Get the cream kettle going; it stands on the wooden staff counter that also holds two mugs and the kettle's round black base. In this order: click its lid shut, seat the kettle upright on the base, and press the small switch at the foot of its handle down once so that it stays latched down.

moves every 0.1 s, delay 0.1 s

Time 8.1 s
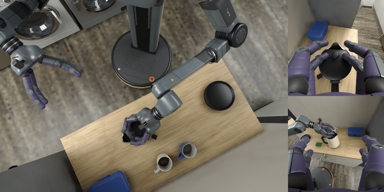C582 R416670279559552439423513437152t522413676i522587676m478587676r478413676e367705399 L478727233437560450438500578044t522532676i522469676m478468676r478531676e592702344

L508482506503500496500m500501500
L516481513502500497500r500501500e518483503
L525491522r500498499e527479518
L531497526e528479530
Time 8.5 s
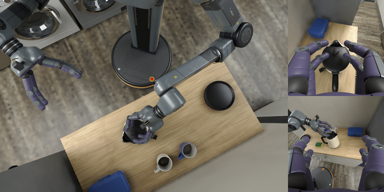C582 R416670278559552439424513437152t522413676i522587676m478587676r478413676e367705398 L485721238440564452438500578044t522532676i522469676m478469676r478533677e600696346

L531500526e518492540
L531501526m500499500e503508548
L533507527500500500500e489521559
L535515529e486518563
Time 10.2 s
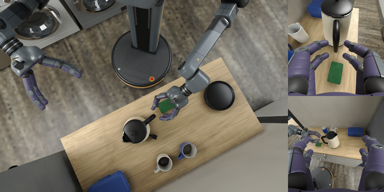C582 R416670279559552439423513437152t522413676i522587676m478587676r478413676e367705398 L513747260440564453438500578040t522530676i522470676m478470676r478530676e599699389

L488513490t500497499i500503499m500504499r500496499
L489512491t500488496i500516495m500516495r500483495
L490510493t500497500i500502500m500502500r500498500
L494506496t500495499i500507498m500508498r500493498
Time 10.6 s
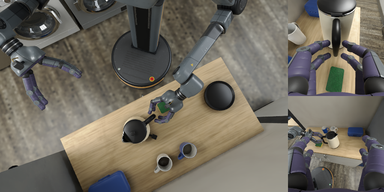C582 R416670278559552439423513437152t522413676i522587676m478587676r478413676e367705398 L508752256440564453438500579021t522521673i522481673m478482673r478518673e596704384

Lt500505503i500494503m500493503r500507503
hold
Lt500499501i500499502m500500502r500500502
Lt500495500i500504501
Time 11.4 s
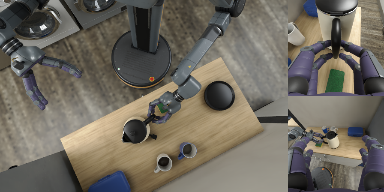C582 R416670278559552439423513437152t522413676i522587676m478587676r478413676e367705398 L507753255440564452438500578015t522517676i522482676m478483676r478517676e595704383

Lt500495500i500506500r500499500
Lt500495500i500506500
Lt500495498i500508497m500510497r500491497
Lt500486493i500522489m500525489r500476489
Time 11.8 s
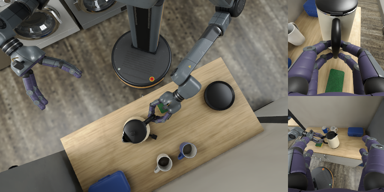C582 R416670279559552439423513437152t522413676i522587676m478587676r478413676e367705398 L507753256440564453438500578006t522512677i522487677m478482676r478516676e595704383

Lt500482490i500528484m500531485r500470485
hold
Lt500481489i500529483m500533483r500469483
Lt500479488i500532481m500536480r500465481
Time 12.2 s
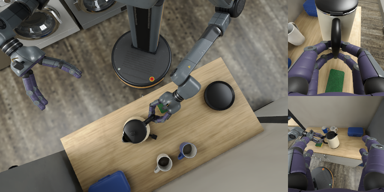C582 R416670278559552439423513437152t522413676i522587676m478587676r478413676e367705398 L506753255440565453438500578001t522510675i522490675m478485675r478513675e595704383

Lt500477487i500535478m500539477r500463478
hold
Lm500539478
L501497501
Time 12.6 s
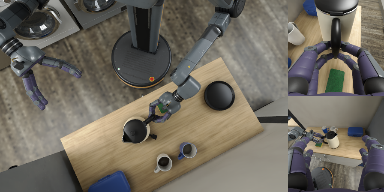C582 R416670278559552439423513437152t522413676i522587676m478587676r478413676e367705398 L507753255441565453438500578000t523509674i522491675m478485675r478513675e595704383

L504491502498500502500
L507482503497500504500
L512471505496500505500
L516465507496499506500
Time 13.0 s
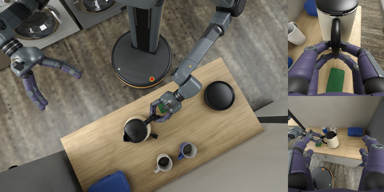C582 R416670278559552439424513437152t522413676i522587676m478587676r478413676e367705398 L509750256440565453438500578001t523510675i522490676m478485675r478513674e597701385

L522464511495500506500t499477487i500536477m500538479r500463480
L529472514495500506500
L537483517
L543491519496500504500
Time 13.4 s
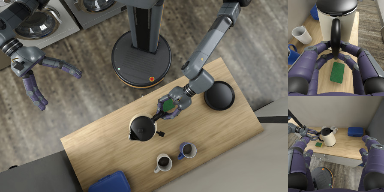C582 R416670278559552439424513437152t522413676i522587676m478587676r478413676e367705398 L520739261439562451437499578000t523509675i522490676m478485675r478513674e602692395

L547495520e484494541
L549496520e467511542
L548496521e461517536
L547496522e465514529
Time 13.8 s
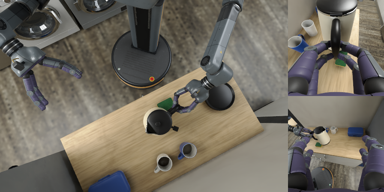C582 R417670278559552439424513437152t522413676i522587676m478587676r478413676e367705398 L542738269439562451437500578000t523510675i522490676m478485675r478513674e594692411

L548497522e466514522
L549497522e469514515
L549497521
L548496521
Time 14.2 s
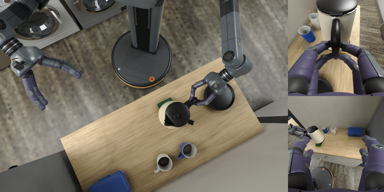C582 R416670278559552439424513437152t522413676i522587676m478587676r478413676e367705398 L563738278439562451437500578000t523510675i522490676m478485675r478513674e585695418

L548496521e487508503
L549496522e484515498
L548496522
L548496522i501536476r501464481
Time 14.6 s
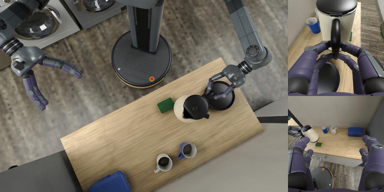C582 R417670278559552439424513437152t522413676i522587676m478587676r478413676e367705398 L585738286439562451437500578000t523510675i522490676m478485675r478513674e582697419

L549497522
L549497522
L549496521
L548495521
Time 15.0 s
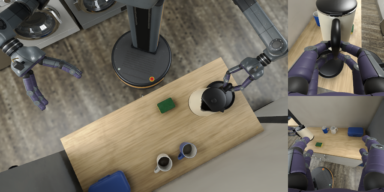C582 R417670278559552439424513437152t522413676i522587676m478587676r478413676e367705398 L606738295439562451437500578000t523510675i522490676m478485675r478513674e586695418

L545496520
L540497518
L533501515
L525505512
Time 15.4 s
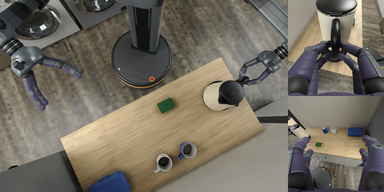C582 R417670278559552439424513437152t522413676i522587676m478587676r478413676e367705398 L625738303439562451437500578000t523510675i522490676m478485675r478513674e592693414

L517508509
L510509506i501537475m501537480r501464481
L503504503
hold
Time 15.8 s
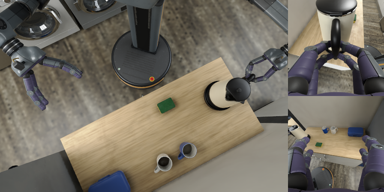C582 R417670278559552439423513437152t522413676i522587676m478587676r478413676e367705398 L633743306439562451437500578000t523510675i522490676m478485675r478513674e593693412

L499496501
L499496502496500505500
L500496502495500506500
hold
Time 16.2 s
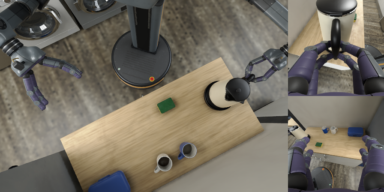C582 R417670278559552439423513437152t522413676i522587676m478587676r478413676e367705398 L632743306438561451438500578000t523510675i522490676m478485675r478513674e593693411

hold
L499496501496500504500
hold
L499499501
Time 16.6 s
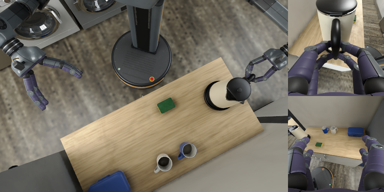C582 R417670278559552439423513437152t522413676i522587676m478587676r478413676e367705398 L632743306437560450438500578000t523510675i522490676m478485675r478513674e593694411

L499504501497500503500i501537474m501537480r501465481
L499508501497500502500e500499501
L499508501497500502500e500499501
L499507502498500502500i501537474m501537480r501465481e498502499
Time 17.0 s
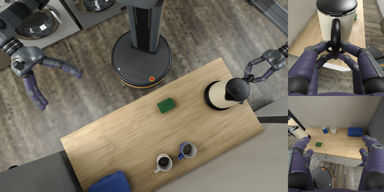C582 R417670278559552439423513437152t522413676i522587676m478587676r478413676e367705398 L632746305438561450438501578000t523510675i522490676m478485675r478514674e593693412

L499505502i501537474m501537480r501465482e497504497
L499502501e498504496
L499499501e498503498
L498501500501500500500t499488494i501520489m501520492r501481492e498503499
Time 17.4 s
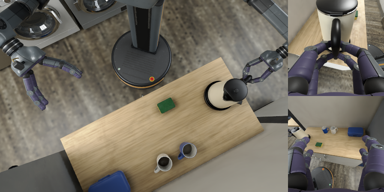C582 R417670278559552439423513437152t522413676i522587676m478587676r478413676e367705398 L632749306439561450438501578000t523510675i522490675m478485675r478514674e593693411

Lt500501500i500501500m500501500r500499500e498503499
Lt500502500i500498500m500499500r500501500
L500502502498500502500t500503500i500498500m500498500r500502500
Lt500503500i500497499m500497500r500503500
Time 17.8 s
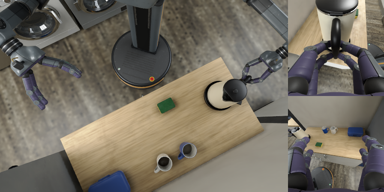C582 R416670279559552439423513437152t522413676i522587676m478587676r478413676e367705399 L632749305440563451438501578006t523512675i522487676m478483675r478515675e593694411

Lt500509500i500490499m500492500r500509500
Lt500519500i500480499m500483500r500519501
Lt500516500i500480499m500487500r500515501
Lt500509501i500489500m500494501r500507501
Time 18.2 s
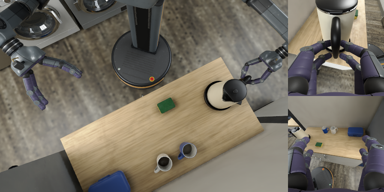C582 R417670278559552439423513437152t522413676i522587676m478587676r478413676e367705398 L632750306439562450438501578034t523527675i522473676m478472675r478528675e592694411

Li500498500r500501500
hold
hold
hold
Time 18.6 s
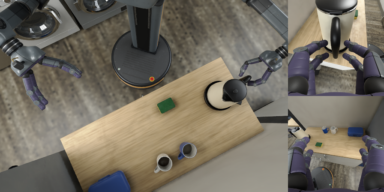C582 R417670278559552439423513437152t522413676i522587676m478587676r478413676e367705398 L632750306439562450438501578045t523532676i522468675m478469676r478531676e592694411

L500499500
hold
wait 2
L508499506
L516499513
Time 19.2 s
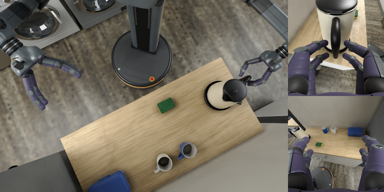C582 R416670279559552439423513437152t522413676i522587676m478587676r478413676e367705398 L632749306439562450438501578045t523532676i522468675m478469676r478531676e593694411

L523498518
L527498518
L525501507500501501500
L522504491500502501500
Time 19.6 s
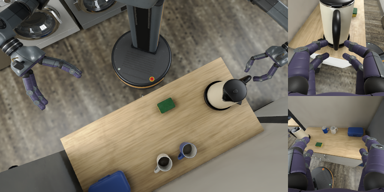C582 R416670279559552439424513437152t522413676i522587676m478587676r478413676e367705398 L643749313439562450438501578045t523532676i522468675m478469676r478531676e597692408

L522507474500503501500
L522510462500503501500
L517512454500503501500
L510512452500503501500
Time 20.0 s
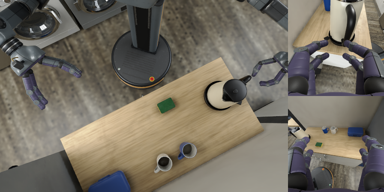C582 R416670279559552439423513437152t522413676i522587676m478587676r478413676e367705398 L652752300435560453441500581045t523532676i522468675m478469676r478531676e607690387

L497511455500502500500e510495460
L485510459500501499500
L476510463
L472509465499501499500
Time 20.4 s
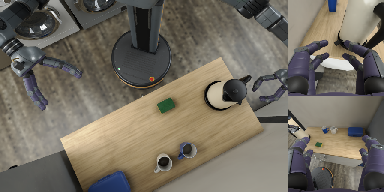C582 R417670278559552439423513437152t522413676i522587676m478587676r478413676e367705399 L649757281433559455444499583045t523532676i522468675m478469676r478531676e609690373

L474509469
L478509472500500500500
L486513482
L493516492
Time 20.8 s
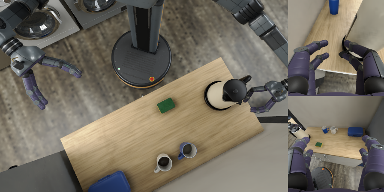C582 R416670278559552439423513437152t522413676i522587676m478587676r478413676e367705399 L638761268432559456445500584045t523532676i522468675m478469676r478531676e606693369

L497516498
L499514500
L500512500
L500511500500500500500
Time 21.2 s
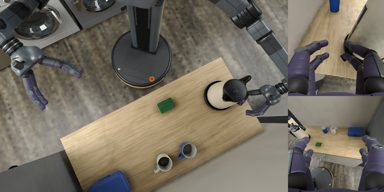C582 R416670279559552439423513437152t522413676i522587676m478587676r478413676e367705399 L637768267432559455445500584045t523532676i522468675m478469676r478532675e605694365

L500509501
hold
Lr500501501
hold
